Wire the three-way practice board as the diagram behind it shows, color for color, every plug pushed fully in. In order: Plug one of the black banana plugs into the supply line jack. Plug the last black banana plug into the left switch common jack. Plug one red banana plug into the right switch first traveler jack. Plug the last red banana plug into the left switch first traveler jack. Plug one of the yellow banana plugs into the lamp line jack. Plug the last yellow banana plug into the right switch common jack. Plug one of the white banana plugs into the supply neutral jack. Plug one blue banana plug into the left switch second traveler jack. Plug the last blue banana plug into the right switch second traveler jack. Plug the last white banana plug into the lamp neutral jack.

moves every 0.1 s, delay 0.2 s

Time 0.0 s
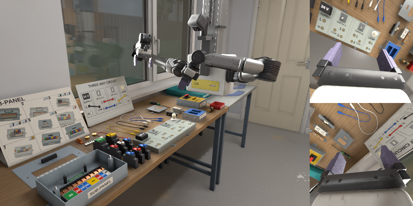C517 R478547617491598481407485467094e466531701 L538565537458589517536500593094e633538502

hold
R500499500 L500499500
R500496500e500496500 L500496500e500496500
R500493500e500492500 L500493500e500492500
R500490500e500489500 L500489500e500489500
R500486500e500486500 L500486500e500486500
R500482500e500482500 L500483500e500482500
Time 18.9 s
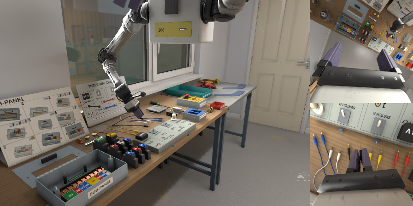C517 R478610540553585493487500401010e420532605 L475476444458589515532500595094e572448413

R503486476501489516500
R505489475500490516500
R507491474499490516500
R508493473499490517500
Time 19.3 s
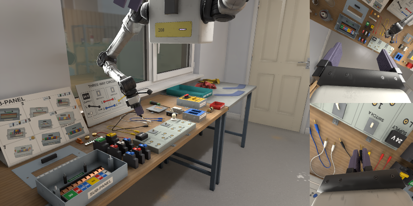C517 R479603530531595501503500400010e422539594 L475476444458589515532500595094e572448413

R509495472498491517500
R511497472497491517500e517518461
R512500472497492517500e518516461
R513502471497492517500e521514462
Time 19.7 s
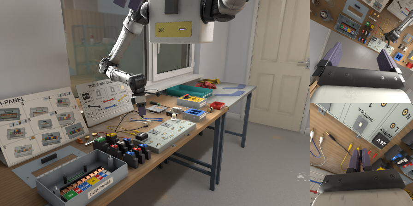C517 R483600518506600501517500401009e430547578 L475476444458589515532500595094e572448413

R515504472496493517500e524512463
R516506473495493517500e525510465
R516510474494494517500e526509468
R515514476494494517500e526507470
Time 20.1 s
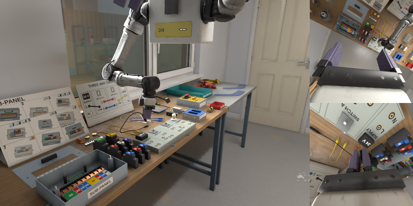C517 R489601506480598495528500404010e440553562 L475476444458589515532500595094e572448413

R513518480494495516500
R510522484494495516500
R506524490495496513500
R503521495496498509500
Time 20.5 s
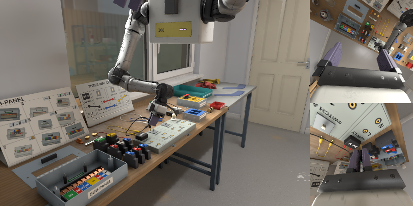C517 R495608496457589483536500407010e452556551 L475476444458589515532500595094e572448413

R501515498498499505500
R501509500
hold
R500500500500500500500
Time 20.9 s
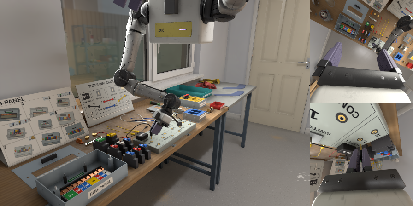C517 R497616494447582478539500408009e457557549 L475476444458589515532500595094e572448413

hold
hold
R500503500
R500505500
R500506501
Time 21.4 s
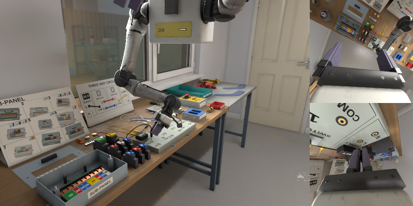C517 R497617494447582478539500408009e457557549 L475476444458589515532500595094e572448413

R500507501e500500498
R500509500
R500509500
R500509501500500499500
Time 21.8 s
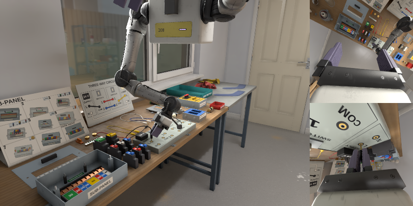C517 R497620494447582478539500408010e458557549 L475476444458589515532500595094e572448413

R500511502
R500511502501500499500
R500512503502500498500
hold
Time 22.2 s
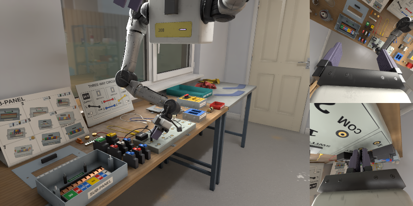C517 R497623494447582477539500408009e459557549 L475476444458589515532500595094e572448413

hold
R500505502501500499500
R500501500500500500510
R500500500
